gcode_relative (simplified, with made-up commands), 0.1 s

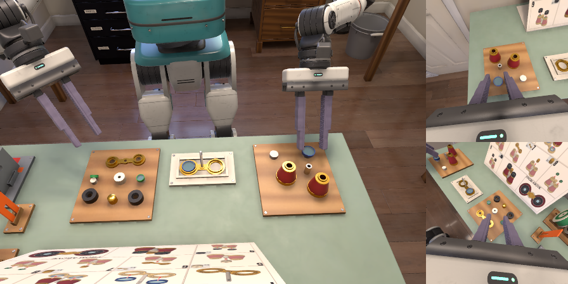R 464 -209 117, 49 38 -79, 62 -79 0, 35. L 499 277 53, 62 -6 -78, -10 -100 0, 40. Base. Camera 890 24 559, -64 5 -76, 11 99 -3

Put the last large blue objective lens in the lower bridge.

T2 G91 G1 X0.1 Y0.0 Z-4.1
